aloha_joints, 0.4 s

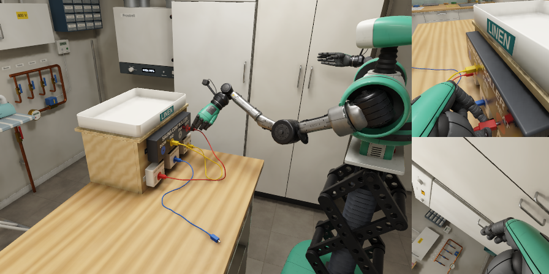R joints -38 29 83 132 -85 46 -110, 311 -506 1282, 85 53 -2, 53 -85 -2, 96, tips 15 -12 123, 21 106 124, 4 106 125, -13 107 122, -28 104 102. L joints 57 -1 -20 58 -33 -98 119, 682 241 1037, 56 11 -82, 20 -98 0, 1, tips 16 -34 124, 17 -56 125, 7 -45 63, -10 -43 56, -22 -42 51. Torso joints 328. Base. Camera 34 1210 1540, 47 -78 -43, -85 -52 1
[1.000, -0.020, -0.341, 1.006, -0.573, -1.704, 2.081, 0.01, 0.016, -0.034, 0.124, 0.017, -0.056, 0.125, 0.007, -0.045, 0.063, -0.010, -0.043, 0.056, -0.022, -0.042, 0.051, -0.657, 0.513, 1.447, 2.304, -1.490, 0.810, -1.927, 1.00, 0.015, -0.012, 0.123, 0.021, 0.106, 0.124, 0.004, 0.106, 0.125, -0.013, 0.107, 0.122, -0.028, 0.104, 0.102, 0.328, 0.000, 0.000, 0.000]

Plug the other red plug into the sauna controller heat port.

[0.972, -0.015, -0.344, 1.057, -0.578, -1.727, 2.071, 0.01, 0.022, -0.061, 0.112, 0.021, -0.030, 0.113, 0.007, -0.045, 0.063, -0.010, -0.043, 0.056, -0.022, -0.041, 0.051, -0.657, 0.515, 1.446, 2.303, -1.492, 0.809, -1.926, 1.00, 0.015, -0.012, 0.123, 0.021, 0.106, 0.124, 0.004, 0.106, 0.125, -0.013, 0.107, 0.122, -0.028, 0.104, 0.102, 0.328, 0.000, 0.000, 0.000]
